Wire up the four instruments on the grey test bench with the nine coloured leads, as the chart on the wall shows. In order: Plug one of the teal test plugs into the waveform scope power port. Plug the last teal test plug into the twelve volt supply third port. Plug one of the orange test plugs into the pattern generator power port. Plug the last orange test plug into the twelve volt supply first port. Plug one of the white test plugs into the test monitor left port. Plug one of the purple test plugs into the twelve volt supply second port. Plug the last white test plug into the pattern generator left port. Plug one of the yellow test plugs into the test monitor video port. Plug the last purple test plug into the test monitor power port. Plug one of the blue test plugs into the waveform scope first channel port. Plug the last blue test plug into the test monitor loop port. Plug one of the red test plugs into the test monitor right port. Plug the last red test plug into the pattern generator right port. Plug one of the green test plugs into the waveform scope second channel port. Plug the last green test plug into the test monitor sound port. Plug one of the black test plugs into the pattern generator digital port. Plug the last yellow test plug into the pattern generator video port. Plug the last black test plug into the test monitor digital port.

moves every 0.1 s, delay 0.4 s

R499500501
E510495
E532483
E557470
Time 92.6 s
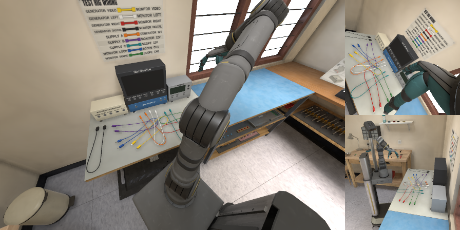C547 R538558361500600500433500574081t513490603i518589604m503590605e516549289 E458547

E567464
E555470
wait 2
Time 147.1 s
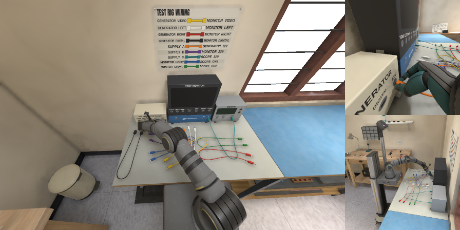C545 R480667402499568573600500502000t512533603i513551605m506538552e502600315 E497545

R501500502t501510496i502486495
R503500499t501500500i500500501
R504500499500500500500t500499500i500501500
Rt500499500i500501500
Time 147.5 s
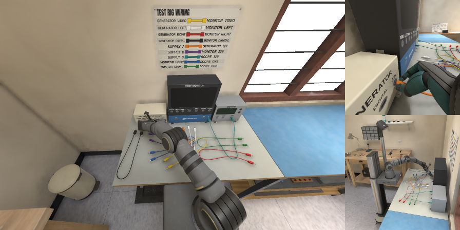C545 R480667402499568573600500502000t511533603i513552605m506538552e502600315 E497545

Rt500499499i500502499
Rt500498500i500503500
Rt501491500i500506500m500499504
Rt501489501i500504500m500499505
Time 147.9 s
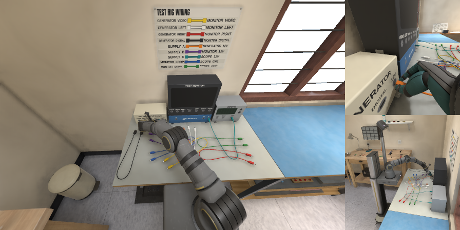C545 R481667401499568573600500502002t511531604i513553606m506538552e503599315 E497545

R501499497t501492501i500502500m500500506
R501499494m500500505
R501500492m500500505
R502500492
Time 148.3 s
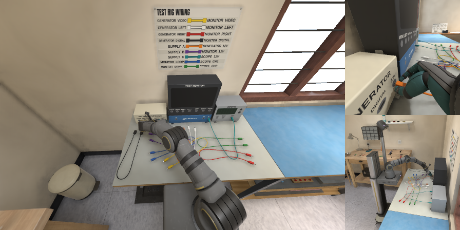C545 R481667401499568573600500502011t512524604i513558606m506537556e503599315 E497545

hold
hold
hold
hold
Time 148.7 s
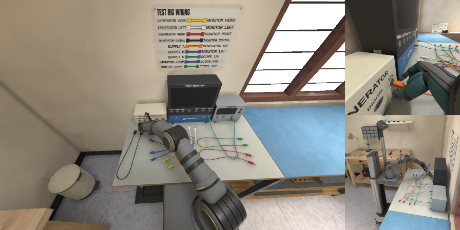C545 R481667399499568573600500502015t512520604i513559606m506537562e503597314 E497545

Rt500505500i500494500
hold
Rt500505500i500493500
Rt500504500i500493500
Rt500504500i501493500
Rt500504500i500496500
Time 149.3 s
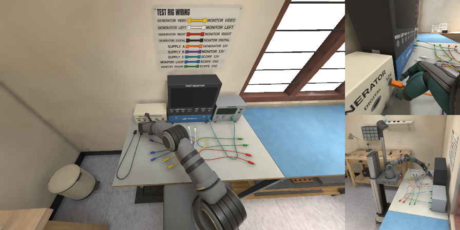C545 R482667398499568573600500502012t512522605i513556606m506537562e503596314 E497545

Rt500505500i500499499
Rt501506498i502490497
Rt502519492i504476489m500500498
Rt504531483i507465479m500500497
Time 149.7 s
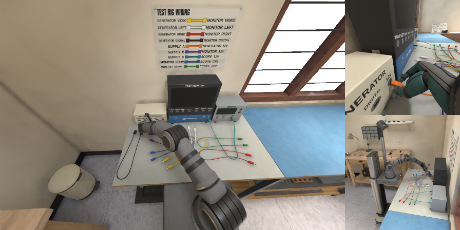C545 R482667398499568573600500502004t513527605i513550606m506537562e503596314 E497545

Rt505534480i508463475
Rm500500497
R499500500
R496500500m500500497
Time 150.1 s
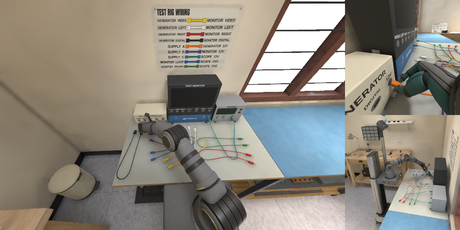C545 R482667398499568573600500502001t513529604i514548606m506537561e503596314 E497545

R495500501
R496500502501500501500
R497500504t504532482m500500498
R497499506
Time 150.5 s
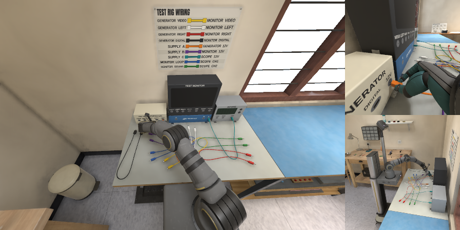C545 R482667398499568573600500502000t513530604i513548606m506537558e502597314 E497545

R497499507
R498500508500499500500m500500498
R498500509
R498500510
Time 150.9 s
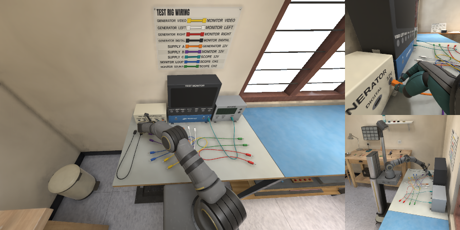C545 R481668399499568573600500501000t514531603i513548606m506537555e502598314 E497545

R498501511
R498501512
hold
R498501509
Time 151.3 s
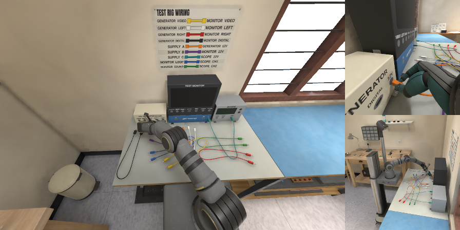C545 R480667400500568573600500501000t513531603i513549606m506537553e501599315 E497545

hold
hold
R498500503t503529484i508462476m500501499
R499500502t503526486i508464479
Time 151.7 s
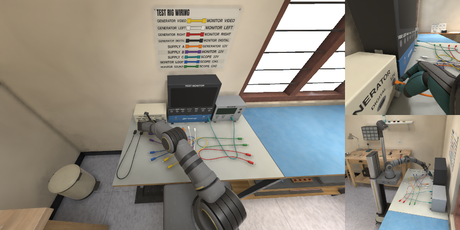C545 R480668401500568573600500501000t513532603i513550606m506537553e501601315 E497545

Rt502524488i507466481
Rt502523488i507467482
R499499503t502522489i507468483
R499499504t502521490
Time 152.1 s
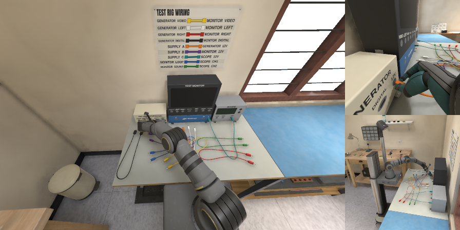C545 R480668401499568573600500501000t513532603i513550606m506538552e501600315 E497545

R499500505i506469484
R498500505
R498500505t502520491
Ri506470485
hold
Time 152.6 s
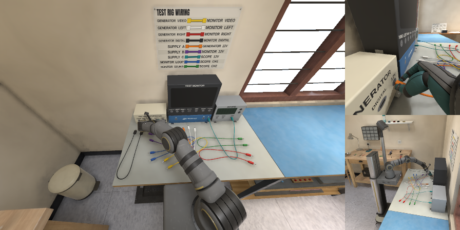C545 R480667401499568573600500501000t513532603i513550606m506538552e502600315 E497545

hold
R501500502t501510496i503484494
R503500499t500499500i500499500
R503500499500500500500i500501500
Rt500499500i500501500
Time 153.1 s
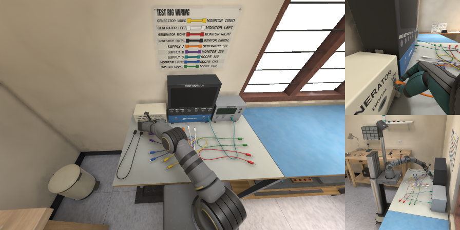C545 R480668401499568573600500501000t513532603i513550606m506538552e502601315 E497545

Rt500499500i500502500
Rt500498500i500502500
Rt500490501i500508499m500499504
R502499500t500489501i500507499
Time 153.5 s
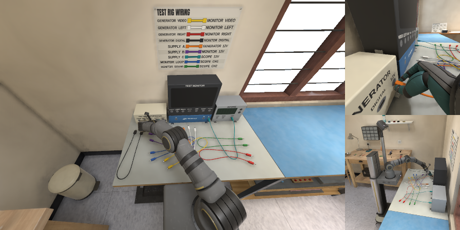C545 R481668401499568573600500501003t513530603i513552607m506538552e502599315 E497545

R502499498t500493501i500504499m499499507
R502499495t500498500m499499506
R502499493m500500505
R502499493m500500502
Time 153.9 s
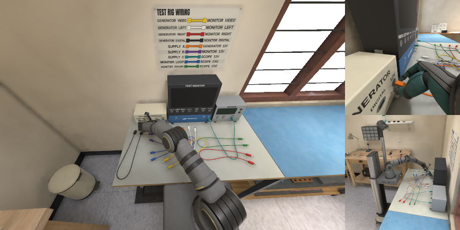C545 R481668401499568573600500501013t513522604i513558606m506537555e502599315 E497545

R501499495i500499500m500500502
Rm500500501
hold
hold
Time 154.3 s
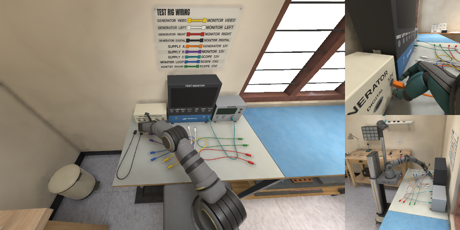C545 R482667399499568573600500501015t513520604i513559606m505536561e503597314 E497545

Rt500502501i500496500
Rt500504501i500494500
Rt500505500i500494500
Rt500506500i500494500
Rt500506500i501494500
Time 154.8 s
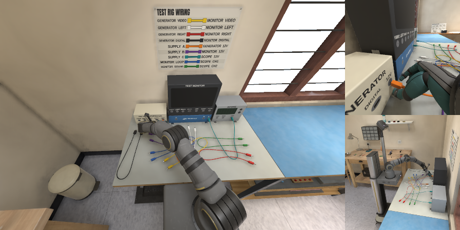C545 R482667398499568573600500501014t513520604i513558606m505536562e503597314 E497545

Rt500505500i501494500
Rt500506500i500497500
Rt500508498i501491497
R501500500500499501500t502522491i504477489m500500498
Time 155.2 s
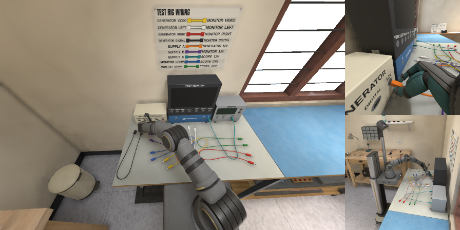C545 R482667398499568573600500501004t513527605i513551606m505536562e503597314 E497545

Rt504533481i507466479m500500497
Rt505535478i508465476
R501499500500500500500t505536479i508464476m500500497
R500499500
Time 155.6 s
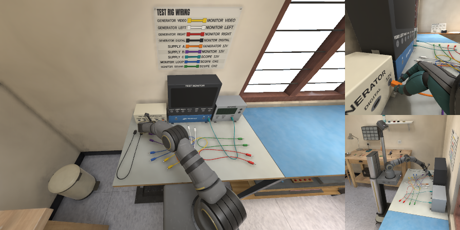C545 R482667398499568573600500502001t513529605i513548606m505536562e503596314 E497545

R498499500m500500497
R496500501
R495500502
R496500504m500500497
